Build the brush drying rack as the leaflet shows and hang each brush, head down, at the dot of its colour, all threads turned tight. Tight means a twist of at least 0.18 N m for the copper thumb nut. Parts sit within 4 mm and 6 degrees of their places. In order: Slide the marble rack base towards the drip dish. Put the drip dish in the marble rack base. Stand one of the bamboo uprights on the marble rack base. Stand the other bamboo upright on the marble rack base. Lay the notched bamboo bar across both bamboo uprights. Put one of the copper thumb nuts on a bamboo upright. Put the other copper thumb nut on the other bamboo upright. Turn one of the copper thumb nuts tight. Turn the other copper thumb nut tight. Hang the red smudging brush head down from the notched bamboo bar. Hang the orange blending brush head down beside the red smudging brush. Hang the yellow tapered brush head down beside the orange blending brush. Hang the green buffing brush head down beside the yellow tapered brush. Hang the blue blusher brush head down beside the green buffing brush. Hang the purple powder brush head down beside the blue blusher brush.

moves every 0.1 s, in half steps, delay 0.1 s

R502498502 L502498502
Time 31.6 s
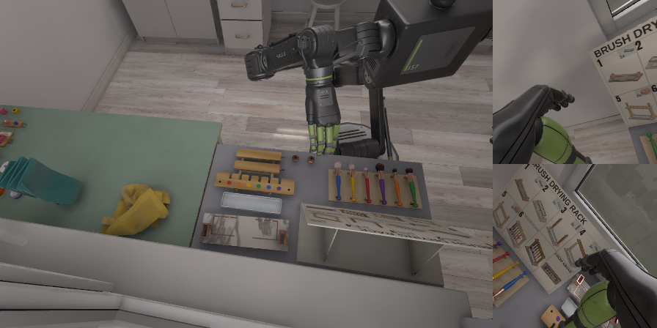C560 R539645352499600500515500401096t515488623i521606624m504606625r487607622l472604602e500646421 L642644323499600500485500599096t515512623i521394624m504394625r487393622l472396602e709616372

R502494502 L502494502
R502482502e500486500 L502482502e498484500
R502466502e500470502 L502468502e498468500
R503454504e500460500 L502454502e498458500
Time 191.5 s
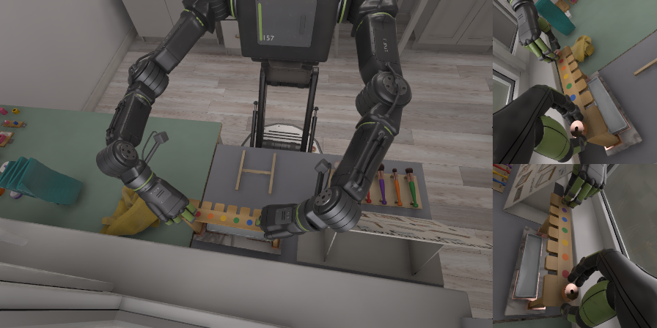C560 R443664308500600499580500440033t515522624i523571626m506571625r490540566l479539559e420629394 L505665295499600500599501487020t514471624i523436625m507435625r490457556l478459551e567617353

Rt500505500i500493499m500490500 L503494504498498500500t500497499i500501499m500502499
R504496501t500505500m500495500 L503494504498484500500t500501500i500499500m500499500
R504496501500502500500t500505500i500496500m500495500 L503496504500468500500t500503500i500497500m500497500e546496495
R504496501500516500500t499500500i500496500m500499500 L505498505500452500500t500504500i500495500m500495500
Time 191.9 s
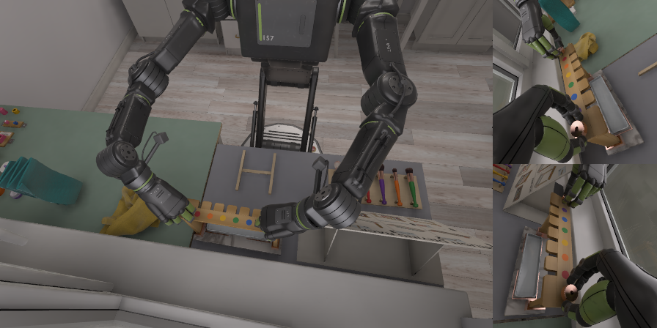C560 R444664308500600499580500440023t515527625i523565625m506564625r490540566l479539559e420629394 L505665295500600499600500499024t514473624i524435625m507434626r490457556l478459551e574617353

R503496504500532498500t500505499i500499500m500497499r500500499 L505496505500440500500t501505500i500494500m500495500r500501504l500500502
R503496504500548498500t501511497i499497499m500495498r500500497l500500498 L503498504500432500500l500501503
R502498502500560500500t502516495i499495498m500494497 L501500504500426500500t501502500r500502507l501502506
R502498502500568500500t503513496r500500497l501500497 L501498504500424502500l500501503
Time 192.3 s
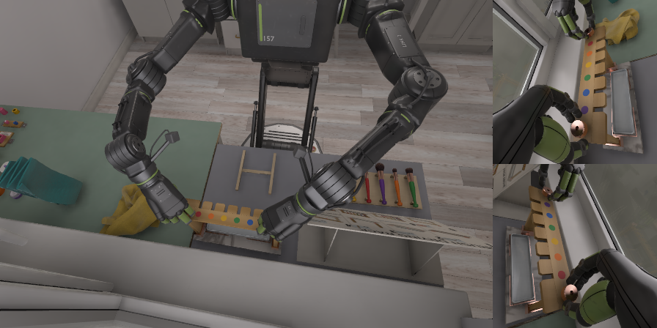C560 R444664308500600500561499420020t514528624i523564625m506563625r490540564l479539558e417631398 L506665295500600499592500540033t515477624i524429625m507429626r490458559l478459553e584615353

R503496504500574500500t503514497i499492498m500492498r500500497e482496517 L501498504500426502500r500500504
R505496503500576498500t502513497r500500497l501501497 L500498502500424500500m499500500r500500502l500500502e490490498
R502496502500580498500r500500497 L500498500500420500500r500500502
R502498500502584500500t502514496i499493498r500500497l500500498 L502498500500416502500
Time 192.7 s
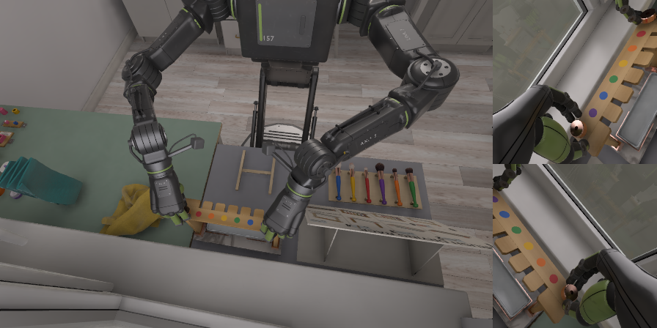C560 R444664308500600499510499400019t515529624i524563625m507563625r491540561l479540555e413631402 L505665296500600500556500583034t515477624i524429625m506429626r490459564l478460557e587609353

R504498499502588500500m499493497r500500497l500500498 L502496500500414500500r500500502l501500502e445484496
R504498501500590500500 L502498502500412500500
R502498502500590500500 L500498502498412500500
R500496502502590500500t503514496r499501499l500501499 L500498502500412500500
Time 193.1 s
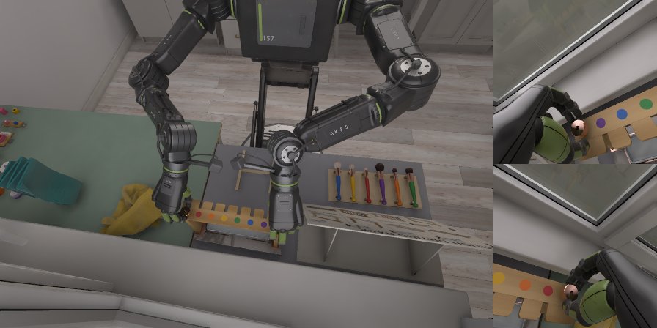C560 R444664308501600499446499416019t515529624i524563625m506562625r491540558l479540553e419632396 L505665295499600500495500600034t515477624i524429625m506429626r490459566l479461559e577607353

R500498502502590500500 L502498502500412500500e406508510
R502498502502586500500 L503500504500422500500
R503496504502574502500r500501499l500501499 L501500504500456498500
R503496506502556502500
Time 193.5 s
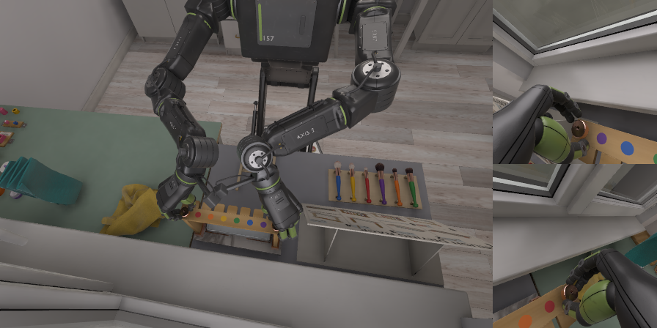C560 R443664307501600499404500471019t515529624i524563625m506562625r490541557l479541552e436630385 L505665295500600499440500580034t515477624i524429625m506429626r490459566l479461559e557609355

R503496506500530500500 L505496503500498500500
R503496504500510500500r500502499
hold
L500498502
